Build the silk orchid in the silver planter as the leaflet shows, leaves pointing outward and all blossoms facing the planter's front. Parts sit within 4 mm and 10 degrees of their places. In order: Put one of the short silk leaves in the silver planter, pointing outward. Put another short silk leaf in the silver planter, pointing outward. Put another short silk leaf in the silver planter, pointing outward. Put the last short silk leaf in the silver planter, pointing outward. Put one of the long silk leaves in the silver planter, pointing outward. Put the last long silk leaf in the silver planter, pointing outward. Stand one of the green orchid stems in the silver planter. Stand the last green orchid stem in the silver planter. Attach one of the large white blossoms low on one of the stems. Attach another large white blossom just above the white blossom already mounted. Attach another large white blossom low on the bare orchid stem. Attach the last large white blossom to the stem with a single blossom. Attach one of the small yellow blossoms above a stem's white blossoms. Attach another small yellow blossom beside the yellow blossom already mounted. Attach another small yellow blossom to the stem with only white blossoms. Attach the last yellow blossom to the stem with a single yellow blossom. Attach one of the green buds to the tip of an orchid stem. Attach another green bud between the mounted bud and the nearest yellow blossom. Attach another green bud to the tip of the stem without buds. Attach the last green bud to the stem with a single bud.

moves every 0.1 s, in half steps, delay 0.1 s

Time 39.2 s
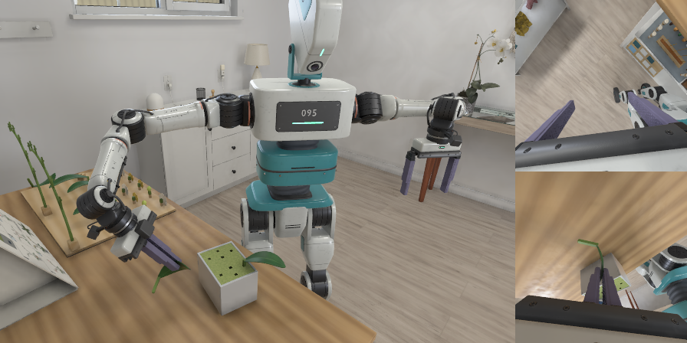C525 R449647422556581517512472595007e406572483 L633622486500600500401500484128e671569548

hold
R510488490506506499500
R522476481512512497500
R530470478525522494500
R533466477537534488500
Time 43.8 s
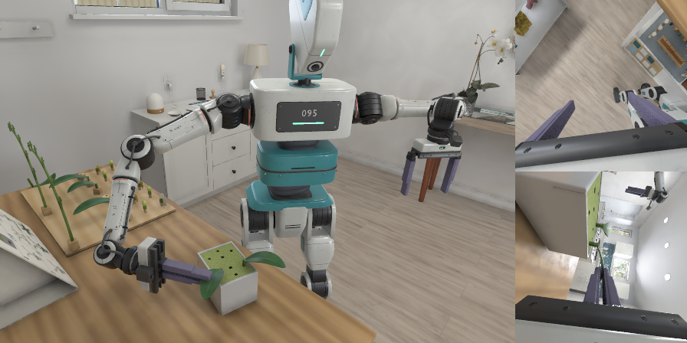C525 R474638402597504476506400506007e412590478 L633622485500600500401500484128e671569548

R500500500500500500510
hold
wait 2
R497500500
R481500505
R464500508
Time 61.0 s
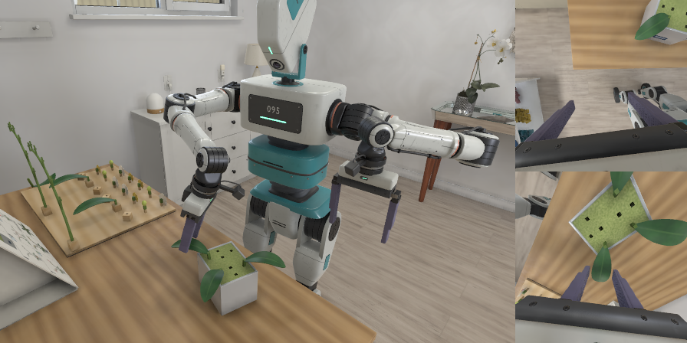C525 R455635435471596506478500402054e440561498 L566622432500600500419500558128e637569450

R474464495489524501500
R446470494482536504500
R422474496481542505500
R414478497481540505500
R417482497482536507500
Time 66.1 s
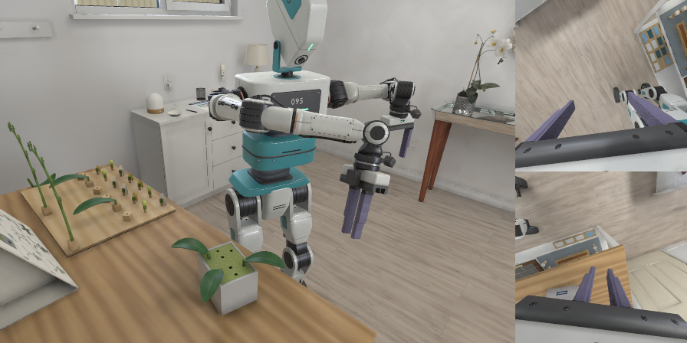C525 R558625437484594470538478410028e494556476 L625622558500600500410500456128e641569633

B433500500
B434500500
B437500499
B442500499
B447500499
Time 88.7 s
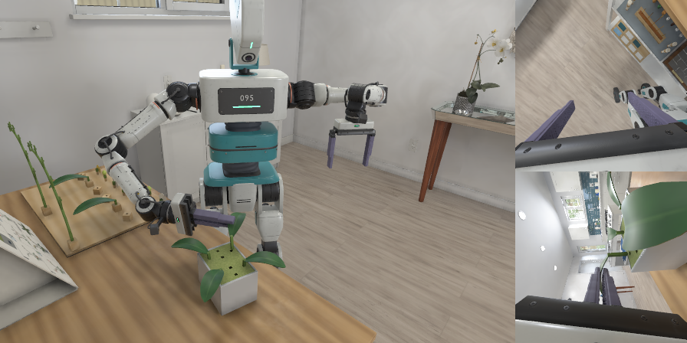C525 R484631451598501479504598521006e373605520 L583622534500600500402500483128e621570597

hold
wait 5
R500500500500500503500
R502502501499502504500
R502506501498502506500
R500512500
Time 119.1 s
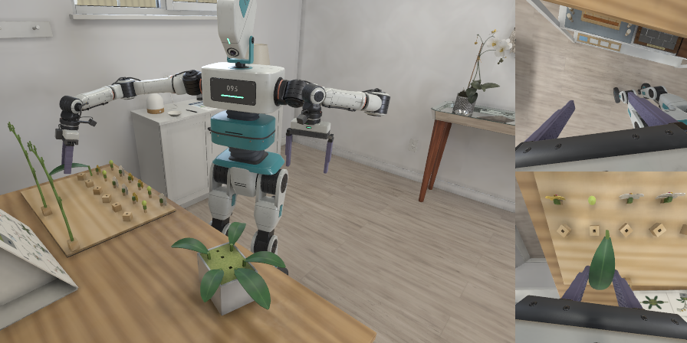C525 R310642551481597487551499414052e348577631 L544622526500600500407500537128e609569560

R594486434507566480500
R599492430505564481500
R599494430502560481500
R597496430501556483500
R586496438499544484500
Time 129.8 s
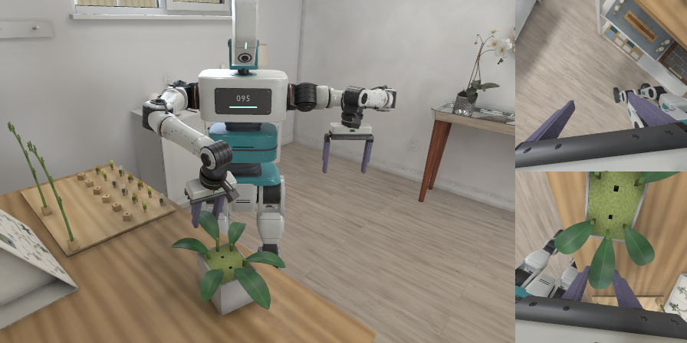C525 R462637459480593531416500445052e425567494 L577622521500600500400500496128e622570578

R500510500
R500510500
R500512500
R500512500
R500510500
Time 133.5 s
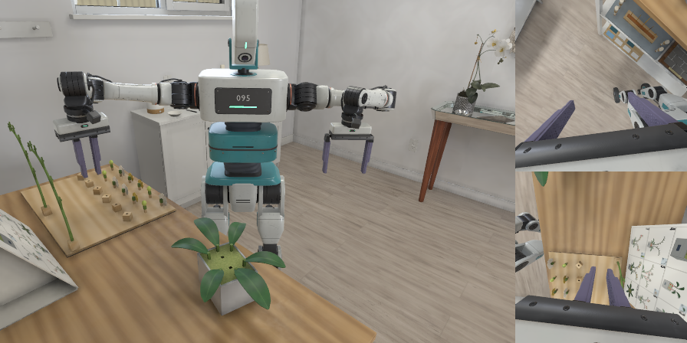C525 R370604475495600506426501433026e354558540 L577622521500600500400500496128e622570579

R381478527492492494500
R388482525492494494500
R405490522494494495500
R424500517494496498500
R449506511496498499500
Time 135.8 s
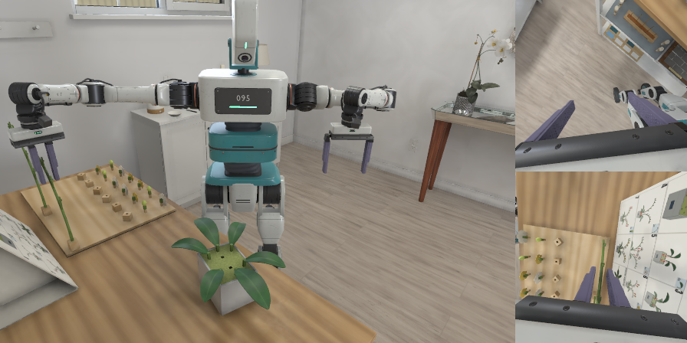C525 R339618481501600498430499428026e348565555 L577622521500600500400500496128e622569579

hold
hold
R500500500500500500474
hold
hold
hold
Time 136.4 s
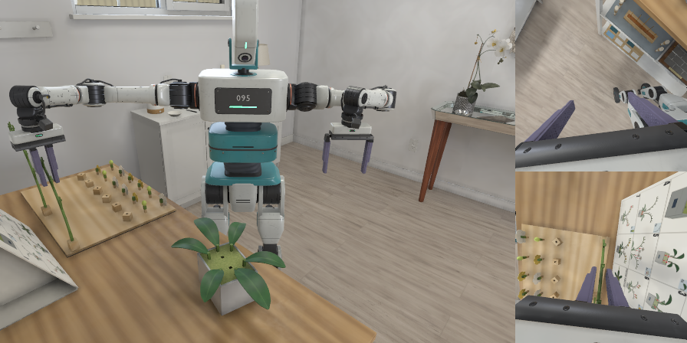C525 R339619481501600498430500428007e348565555 L577622521500600500400500496128e622569579

hold
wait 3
R500480500
R500458500
R502444501
R506440499
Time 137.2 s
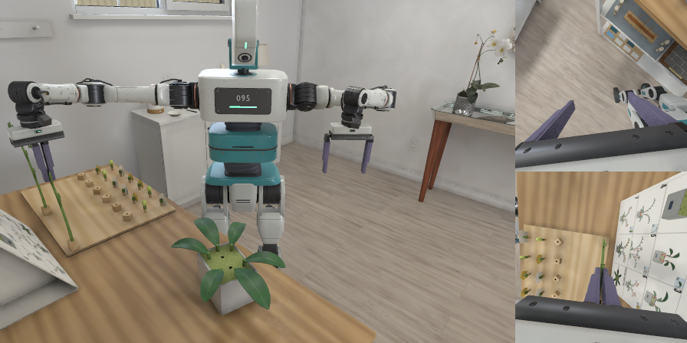C525 R339613481501600498430500428006e349564554 L577622521500600500400500496128e622569579

R528436494500502500500
R554434489500504500500e508474476
R583438483502504501500
R604442479502506501500
R617450476500506500500
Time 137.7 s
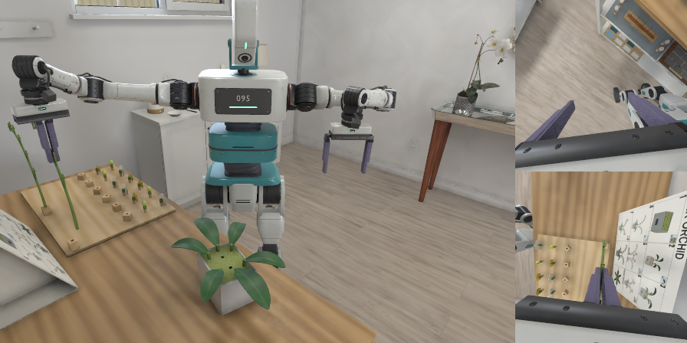C525 R353595478501600498428499430006e351558547 L577622521500600500400500496128e622570578

R620454476501506498500
R621460474501506498500e528464451
R622464473501506498500e534450453
R625468472501506498500e541436456
R625470472500506497500e550434455
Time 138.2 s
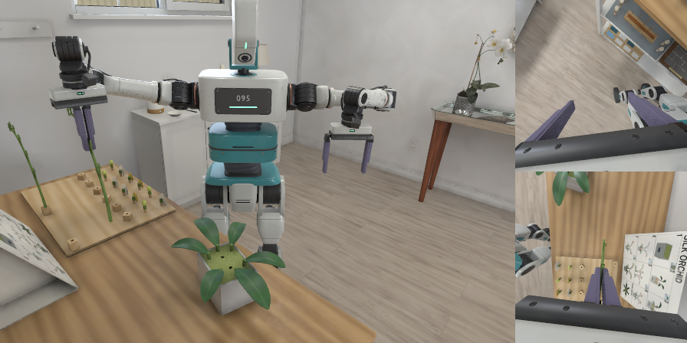C525 R386584472500600499424500435006e360546533 L577622521500600500400500496128e622569578

R623474471498506499500e556446450
R623480468498506499500e563456445
R624486467500506500500
R626488468500506500500
R625494465498506499500
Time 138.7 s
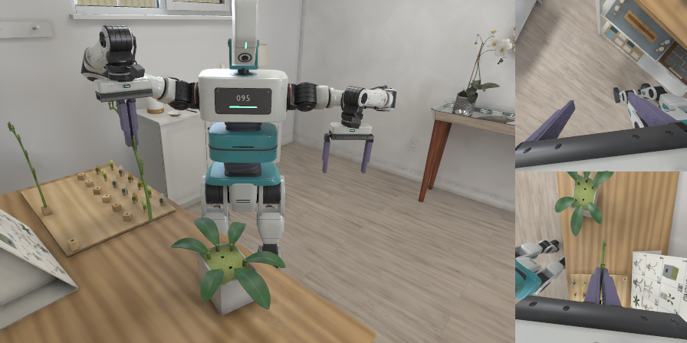C525 R421578464499600500420499439006e379534518 L577622521500600500400500496128e622569578

R625500465500506497500
R624510464500506497500
R621522462498506499500e599494457
R609538463500506500500
R593548468500506500500
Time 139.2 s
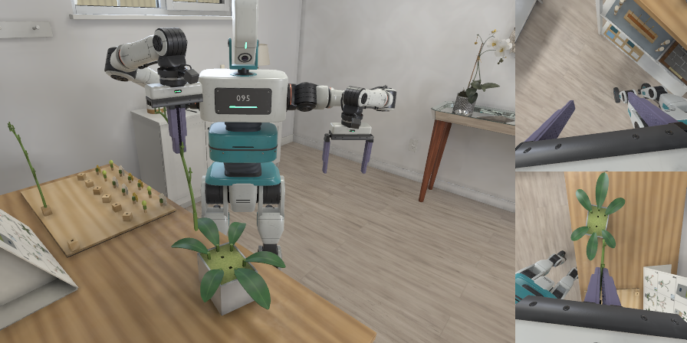C525 R455581454500600500417500444006e406532505 L577622521500600500400500496128e622570578

R564554476497504500500
R537554485
R515540494
R502522497
R498510499
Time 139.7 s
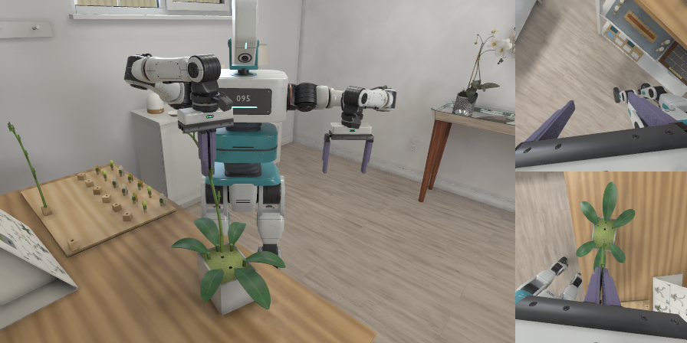C525 R468593450499600500416499446006e414537501 L577622521500600500400500496128e622570578

hold
hold
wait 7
R502504501
R502506501
R500508500
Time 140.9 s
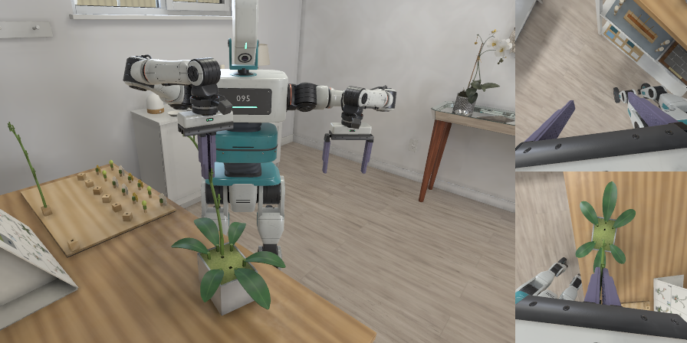C525 R468595450499600500416499446006e413537501 L577622521500600500400500496128e622570578

R500508500
R500510500
R500510500
R500508500
R500506500
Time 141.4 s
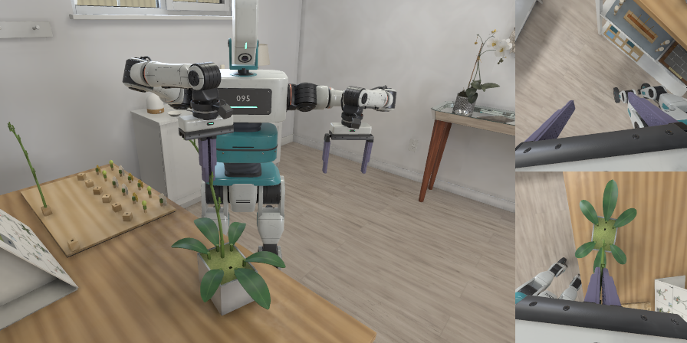C525 R468597450500600500416499446006e413538501 L577622521500600500400500496128e622570578

R500508500
R500510500
R500512500
R500512500
R500512500
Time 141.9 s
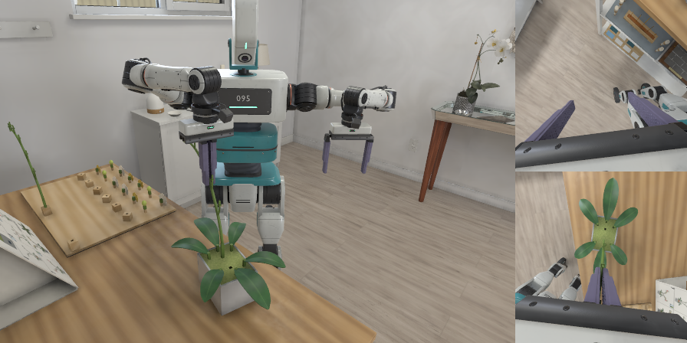C525 R468600450499600500416499446006e412539500 L577622521500600500400500496128e622570578

R500512500
R500512500
R498510499
R500510500
R500512500
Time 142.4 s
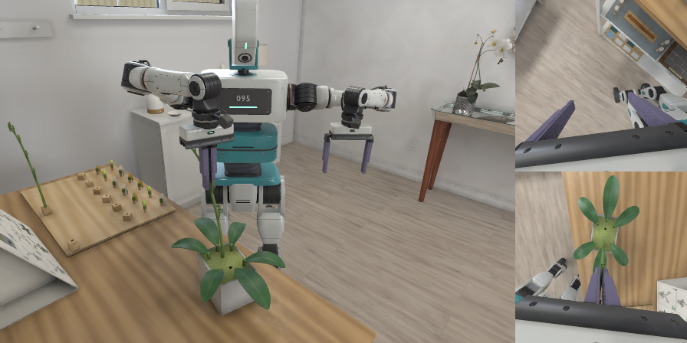C525 R467603450500600500416499446006e411541500 L577622521500600500400500496128e622570578

R500512500
R500510500
hold
hold
R500500500500500500514
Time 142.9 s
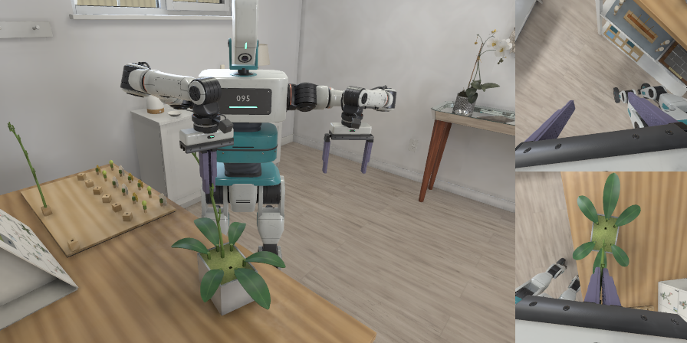C525 R468605450500600500416499446006e411542500 L577622521500600500400500496128e622570578

hold
hold
hold
R500498500
R500484500
R500464500
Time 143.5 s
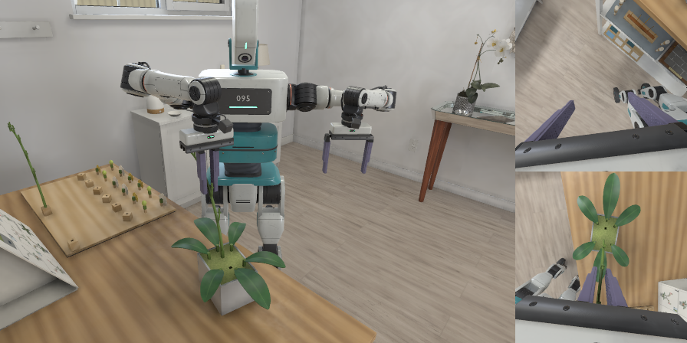C525 R467605450499600500416499446020e411541500 L577622521500600500400500496128e622570578

R497452498
R488448493
R459458481499492504500
R428472469498486509500
R399484467497482510500
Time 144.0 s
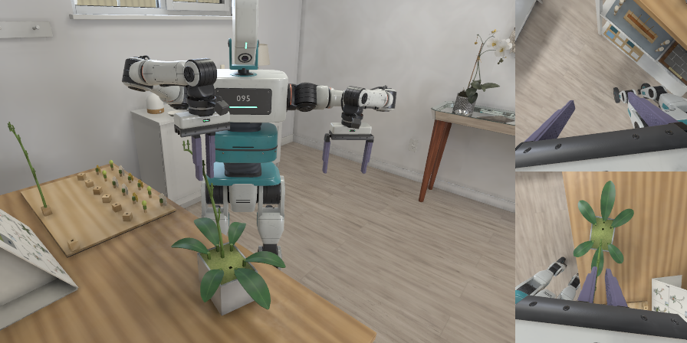C525 R461593447497600499418497443020e411537501 L577622521500600500400500496128e622570579

R381492474497480510506e444494517
R374496484497480510500e433494524
R372498492495482509500
R372500500495484509500
R372502505495484509500
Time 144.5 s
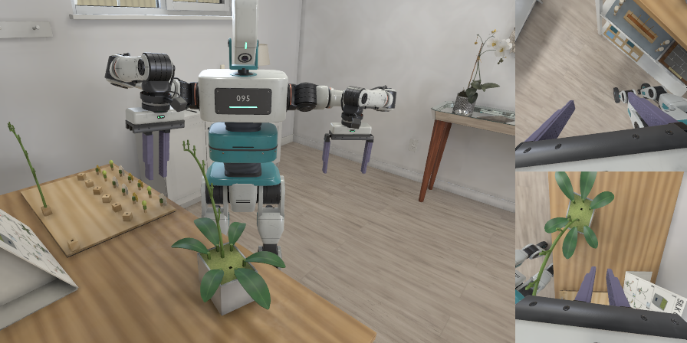C525 R428591442489599494430488430026e392537508 L577622521500600500400500496128e622570579

R373502514497486508500
R374502519497486508500
R376504523497486508500
R378504524497488508500e436512557
R378504527497488508500
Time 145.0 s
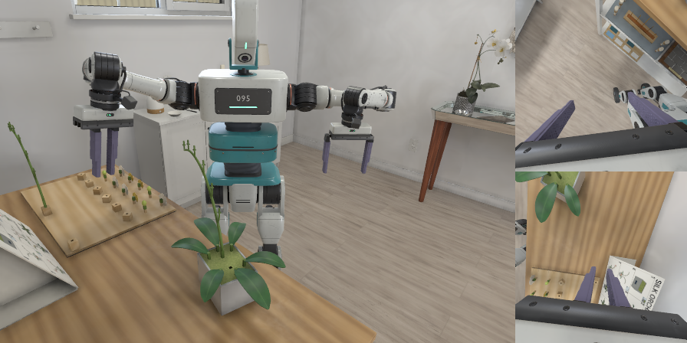C525 R394592446484598488441481421026e371541522 L577622521500600500400500496128e622570579

R377502532497488508500
R378504534498488506500
R379504536496488505500
R381504537495488506500
R382502538495488506500
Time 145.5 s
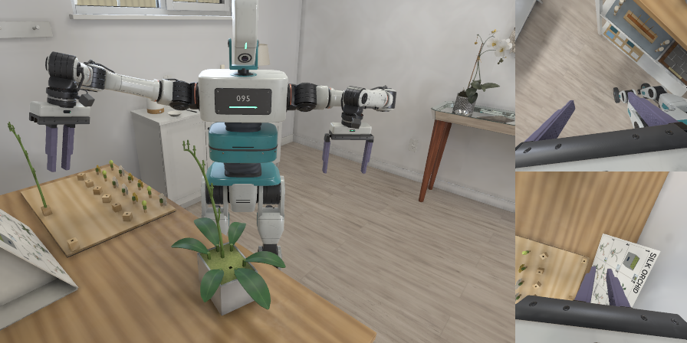C525 R360593455481597482452475416026e356549539 L577622521500600500400500496128e622570579

R382504538498490506500
R381504540498490506500
R383504541495490506500
R381504542496490505500
R383504544498492503500
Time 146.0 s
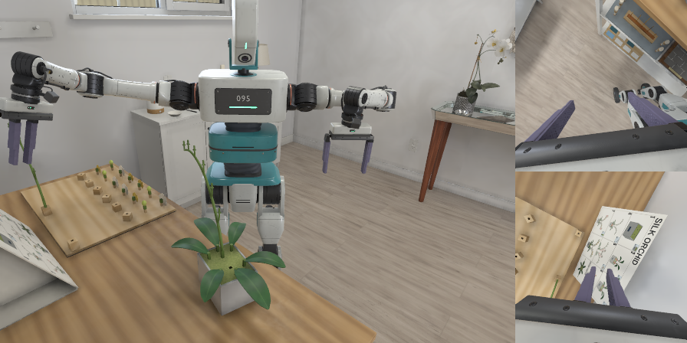C525 R327594466479595476463469412026e350558552 L577622521500600500400500496128e622570579

R387504542498494503500
R397504539498496503500e498500516
R412504533
R433502524
R455502516500500503500
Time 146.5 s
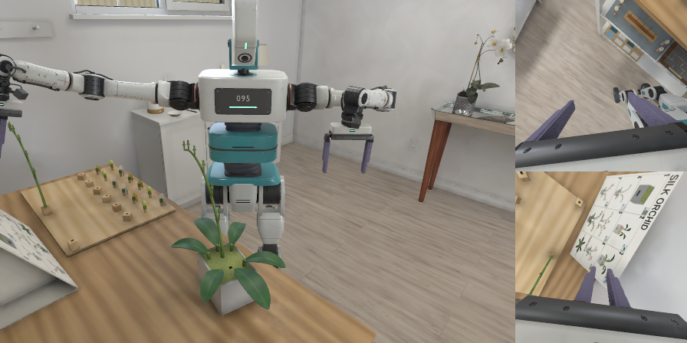C525 R299595476479594473467468411026e349558554 L577622521500600500400500496128e622570579

R477498507
hold
hold
hold
hold
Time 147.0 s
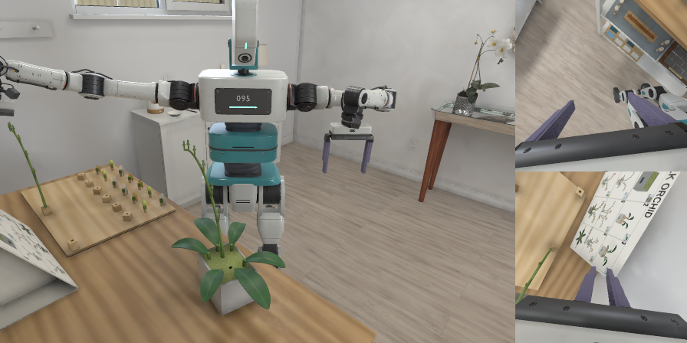C525 R295595478478594473467467411026e349558554 L577622521500600500400500496128e622570578

B493500500
B481500499
B467500499
B456500498
B447500498
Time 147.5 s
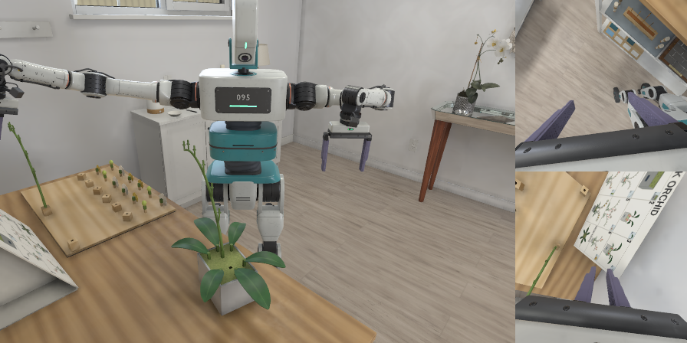C525 R294595488478594474467468411026e349558567 L576622530500600500400500496128e622570591

B441500498
B439500498
B442500498
B448500498
B457500498
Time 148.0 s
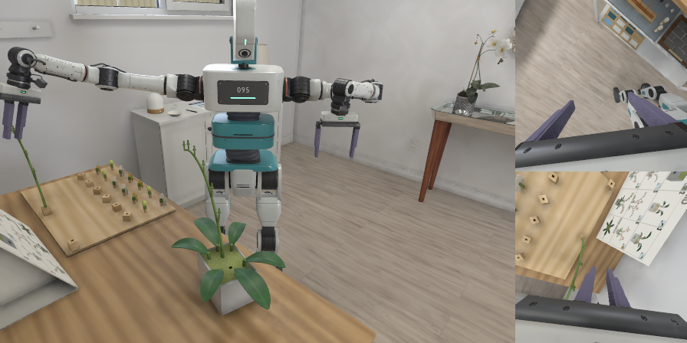C525 R292595522478594473466467412026e347558600 L574622562500600500400500497128e621570621

B468500499
B481500499
hold
hold
hold
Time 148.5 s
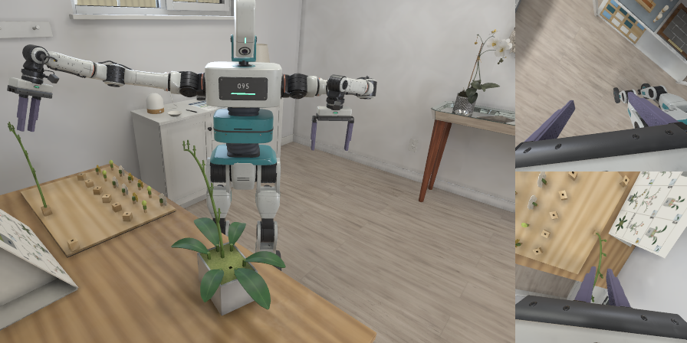C525 R291595535478594473466467412026e347558610 L574622573500600500400500497128e620570630

hold
hold
hold
hold
R501518496
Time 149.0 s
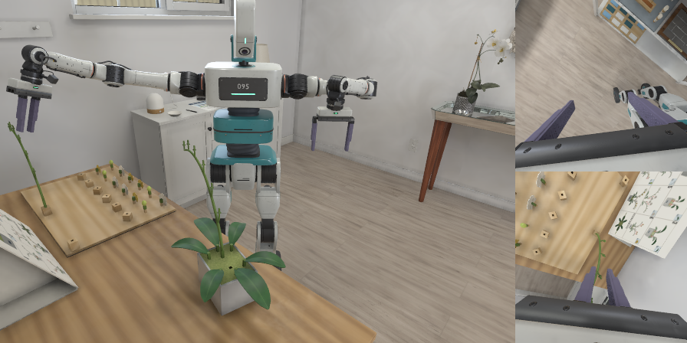C525 R291595534478594474466467412026e347558610 L574622573500600500400500497128e620570630

R499540492
R496558489
R493568487
R489570484
R487564485
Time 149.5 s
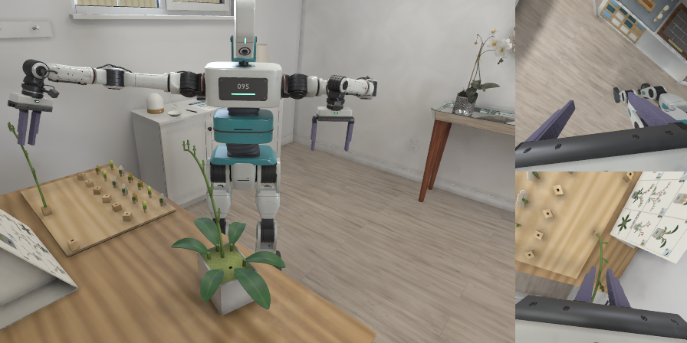C525 R290611531478594474466468412026e346561609 L574622573500600500400500497128e620570630

R490548487500498500500
R493530490
R496514495
hold
hold
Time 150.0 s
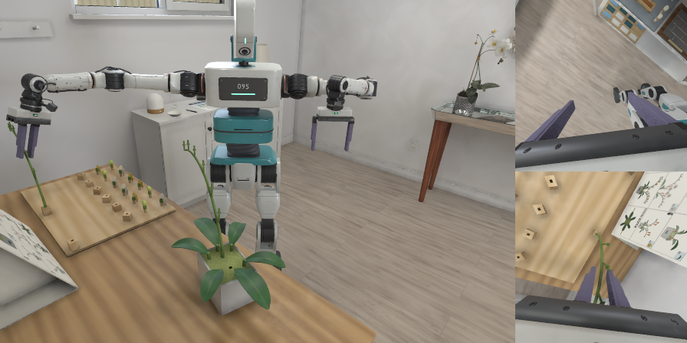C525 R288618529478594474466468411026e347562607 L574622573500600500400500497128e620570630

R500500500500500500474
R500500500
hold
hold
hold
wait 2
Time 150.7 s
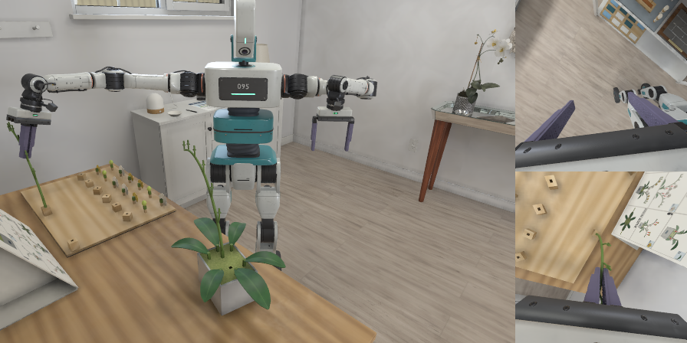C525 R288618528478594474466467412006e347562607 L574622573500600500400500497128e620570630

hold
R500480500
R502460501
R502448501
R503444502502506501500
R515454504504524501500
